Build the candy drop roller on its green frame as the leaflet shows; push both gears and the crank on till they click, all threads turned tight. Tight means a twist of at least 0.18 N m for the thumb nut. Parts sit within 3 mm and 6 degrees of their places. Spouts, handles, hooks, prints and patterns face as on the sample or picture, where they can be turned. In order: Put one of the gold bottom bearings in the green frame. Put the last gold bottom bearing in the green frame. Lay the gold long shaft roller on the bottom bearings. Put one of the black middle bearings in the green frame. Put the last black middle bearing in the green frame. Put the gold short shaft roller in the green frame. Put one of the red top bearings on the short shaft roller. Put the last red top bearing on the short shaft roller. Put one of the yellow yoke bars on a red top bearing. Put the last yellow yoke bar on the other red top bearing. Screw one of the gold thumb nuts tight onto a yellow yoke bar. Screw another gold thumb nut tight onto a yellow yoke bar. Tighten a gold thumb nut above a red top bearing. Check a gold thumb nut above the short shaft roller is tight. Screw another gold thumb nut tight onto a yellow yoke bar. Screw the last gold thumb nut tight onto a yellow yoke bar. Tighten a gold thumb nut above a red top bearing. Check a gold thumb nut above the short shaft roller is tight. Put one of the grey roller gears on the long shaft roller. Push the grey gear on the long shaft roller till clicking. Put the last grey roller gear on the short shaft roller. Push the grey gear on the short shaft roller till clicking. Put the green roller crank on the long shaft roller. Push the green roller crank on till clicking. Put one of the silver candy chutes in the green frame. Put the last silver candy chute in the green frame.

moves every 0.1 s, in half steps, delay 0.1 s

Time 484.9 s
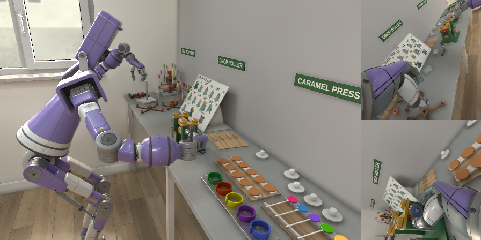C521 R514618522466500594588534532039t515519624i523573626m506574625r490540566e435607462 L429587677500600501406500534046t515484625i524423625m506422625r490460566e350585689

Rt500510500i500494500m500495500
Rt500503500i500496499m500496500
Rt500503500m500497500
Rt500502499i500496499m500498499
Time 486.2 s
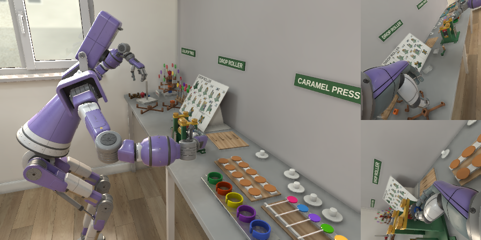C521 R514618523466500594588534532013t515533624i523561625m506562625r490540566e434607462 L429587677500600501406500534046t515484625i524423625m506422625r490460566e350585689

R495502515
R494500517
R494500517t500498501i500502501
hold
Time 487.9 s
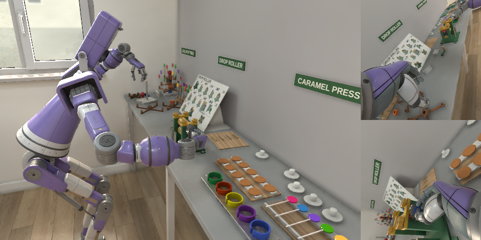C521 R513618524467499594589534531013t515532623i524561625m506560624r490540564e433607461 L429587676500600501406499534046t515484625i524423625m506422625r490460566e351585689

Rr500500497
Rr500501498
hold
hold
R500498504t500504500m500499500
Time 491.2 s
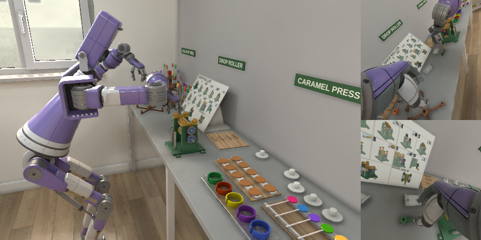C521 R489622602499600504598501480037t515520624i524573625m506573625r490540566e472574528 L429587677500600501406500534046t515484625i524423625m506422625r490460566e350585689

R494552513
R499528503500500500500
hold
hold
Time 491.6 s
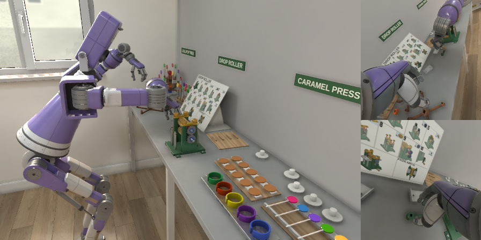C521 R488631604500600499598500479037t515520624i524573625m506573625r490540566e471579535 L429587677500600501406500534046t515484625i524423625m506422625r490460566e350585689

hold
R499520498
R499538498
R500554500500502500500
R500556500502502499500e497524503
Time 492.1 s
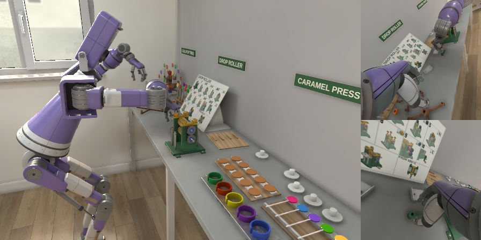C521 R488634604500600499598500479037t515520624i524573625m506573625r490540566e471581535 L429587677500600501406500534046t515484625i524423625m506422625r490460566e350585689

R500550500502502499500
R500536500
R500520500
hold
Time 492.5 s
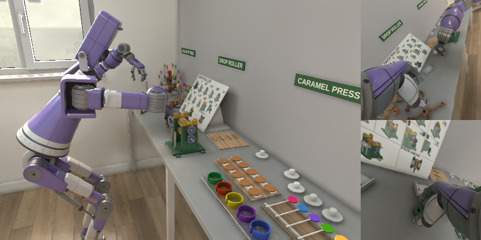C521 R488644604500600500598500478037t515520624i524573625m506573625r490540566e471586535 L429587677500600501406500534046t515484625i524423625m506422625r490460566e350585689

hold
hold
Rt500505500i500495500m500495500
hold
Rt500505500i500495500m500495500
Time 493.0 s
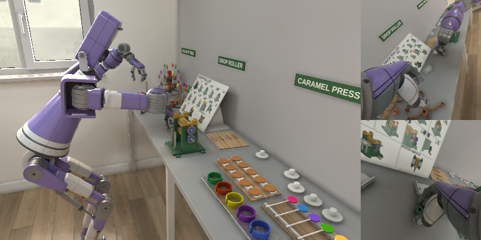C521 R488645604500600500598500478032t515523624i524570625m506571625r490540566e470586535 L429587677500600501406500534046t515484625i524423625m506422625r490460566e350585689

Rt500505500i500495500m500495500
Rt500504500i500495500m500495500
Rt500504500i500495500m500495500
Rt500504500i500495500m500495500
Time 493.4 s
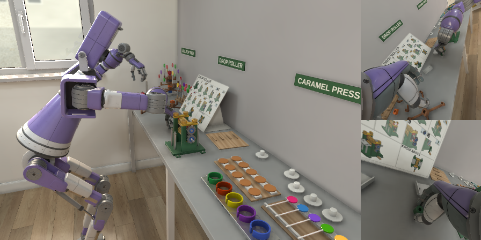C521 R488645604500600500598500478021t515528624i524564625m506564625r490540566e470586535 L429587677500600501406500534046t515484625i524423625m506422625r490460566e350585689

Rt500499500i500495500m500499500
Rt500499500i500495500m500501500
Rt500509498i499497499m500496499
Rt502522493i498493497m499491496r500500498
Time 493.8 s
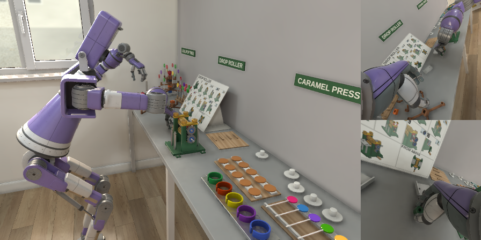C521 R488645604500600500598500478019t515527625i524559626m507563626r490540566e470586535 L429587677500600501406500534046t515484625i524423625m506422625r490460566e350585689

Rt503526491i498492496m499489495r500500497
Rt503522492i498491496m499489495r500500497
Rt502521493i498489496m500488495r500500497
Rt502521493m500487495r500500497
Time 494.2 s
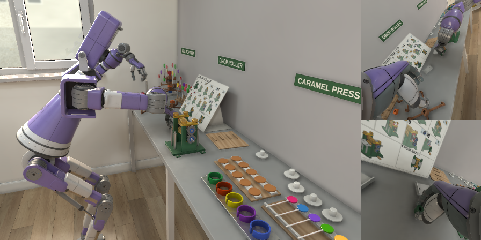C521 R488645604500600500598500478014t516532624i523561625m506562625r490540563e470586535 L429587677500600501406500534046t515484625i524423625m506422625r490460566e350585689

Rt502523492i498487496m499486494r500500497
Rt502524491r500501497
R500490500i498487495r500501497
R500470500t502525491
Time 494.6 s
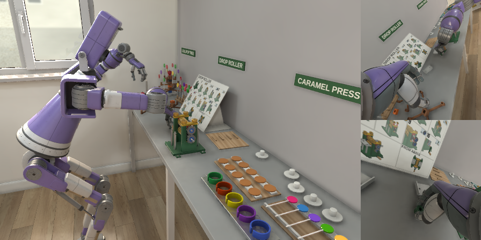C521 R488645604500600500598500478013t516532624i523560625m505562625r490541559e470586535 L429587677500600501406500534046t515484625i524423625m506422625r490460566e350585689

R500442500t502525490i498487495m500486493r500501498
R500416500t502526490e505454496
R500400500t502528488i497486494m500484492r500501499e504426499
R502384499r500501499e499400498
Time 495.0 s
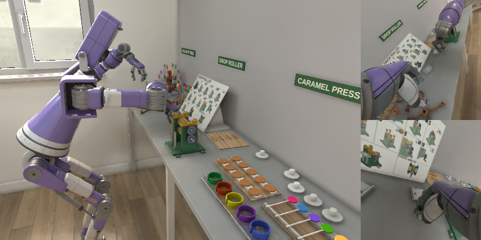C521 R488632604500600500598500478013t516532624i524559625m506562626r490542556e471581535 L429587677500600501406500534046t515484625i524423625m506422625r490460566e350585689

R500376500e494400500
R500370500
R500374496501500502500
R505372490503500503500
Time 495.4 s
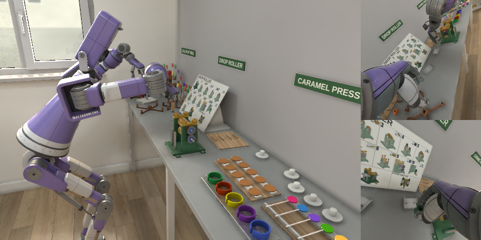C521 R488607604500600501598500478013t516533624i523560625m506562626r490543556e470563534 L429587677500600501406500534046t515484625i524423625m506422625r490460566e350585689

R510374471512500504500
R518384446524498506500e496458420
R527406417536498510500t501528488e499482379
R537430392545496513500e495512344
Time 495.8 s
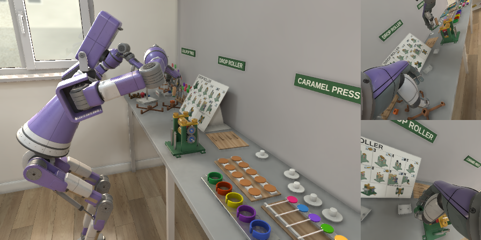C521 R490582597497599512598506479013t516533624i523560625m506562626r490543556e469553526 L429587677500600501406500534046t515484625i524423625m506422625r490460566e350585689

R542460378552496515500
R545482368558496517500
R544496366558496519500
R546504365558496519500
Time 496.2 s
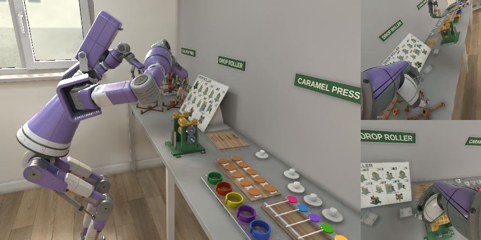C521 R498574574486587548597522487013t515533624i523560625m506562626r490543556e466560493 L429587677500600501406500534046t515484625i524423625m506422625r490460566e350585689

R546506367558496519500e413558366
R545508370558498519500t500527489
R545510368559498521500
R545512370557496521500
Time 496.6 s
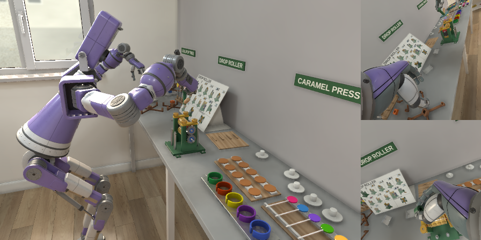C521 R506575548475558578593537502013t515533624i523560625m506562626r490543556e449573466 L429587677500600501406500534046t515484625i524423625m506422625r490460566e350585689

R545520374556496519500
R542534378556496518500
R537558388551498517500
R531584407542498516500
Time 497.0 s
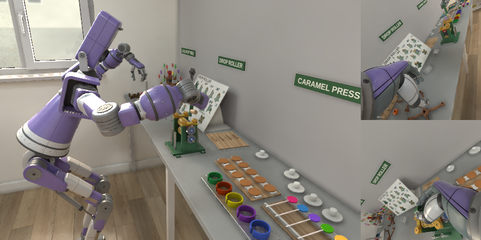C521 R515579523468519593587544521013t514533624i523560625m506562626r490543556e438578457 L429587677500600501406500534046t515484625i524423625m506422625r490460566e350585689

R521606441529498510500
R511620472515498505500t502527489i499486495m499483491
R504628492505498502500
R500624500e509554518
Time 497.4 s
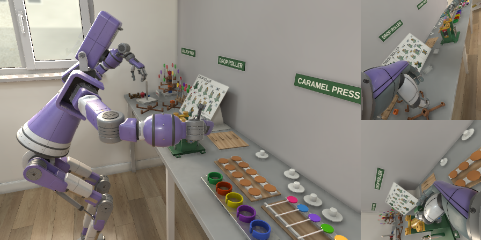C521 R519600512466500594584545530012t514533624i524559625m505562626r490543556e439585458 L429587677500600501406500534046t515484625i524423625m506422625r490460566e350585689

R498614501500500500500e508562521
R498602501e507562523
R500578500i497488495m501482490e509552524
R501562502e507544523
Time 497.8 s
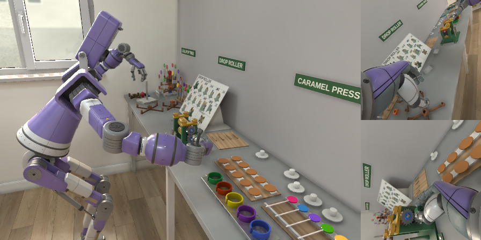C521 R518622512466500594584545531012t514533624i525558625m504562626r490543556e441597462 L429587677500600501406500534046t515484625i524423625m506422625r490460566e350584689

R501538502e504528516
hold
hold
R500498500
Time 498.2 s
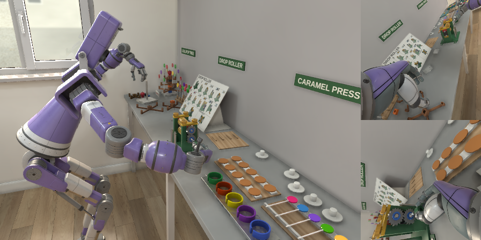C521 R518629512466500594584545531012t514533624i524558625m504562626r490543556e442603465 L429587677500600501406500534046t515484625i524423625m506422625r490460566e350585689

hold
R499498503
R496498506
R495496508
R495496510e492508496
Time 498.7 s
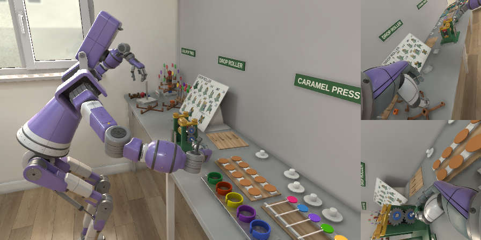C521 R518629513466500594584545530012t514533624i524558625m504562626r490543556e441603465 L429587677500600501406500534046t515484625i524423625m506422625r490460566e350585689

R495496510e493510498
R496498512e493508498 Le504506500
R496498512e493506498
R496500512e493508498
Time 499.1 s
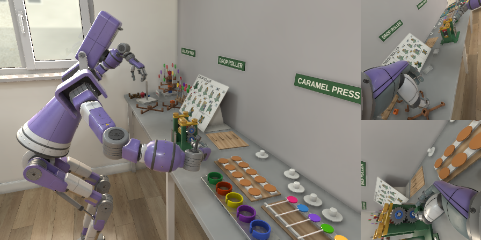C521 R517628515466500594584545530012t514533624i524558625m504562626r490543556e440604464 L429587677500600501406500534046t515484625i524423625m506422625r490460566e350585689

R495498510e493508498
R495500510e494508500
R494500513e494508500
R493500515e494508500
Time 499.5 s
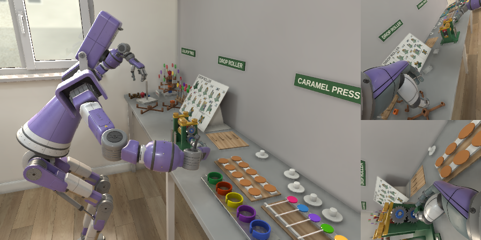C521 R516628517466500594584545530012t514533624i524558625m504562625r490543556e438606464 L429587677500600501406500534046t515484625i524423625m506422625r490460566e350585689

R494498513e495506498
R495498510
R497500510
hold
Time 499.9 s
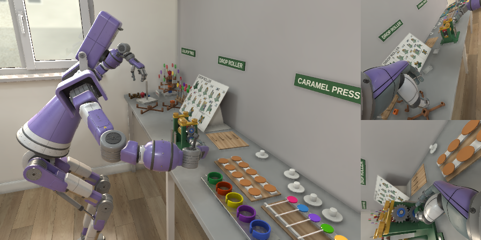C521 R515628520466500594584546530012t514533624i524558625m504562625r490543556e437607464 L429587677500600501406500534046t515484625i524423625m506422625r490460566e350585689

hold
hold
Rt501518494i498492497m501487494
Rt500504499i499498500m500497499
Rt500499500i500501500m500501500
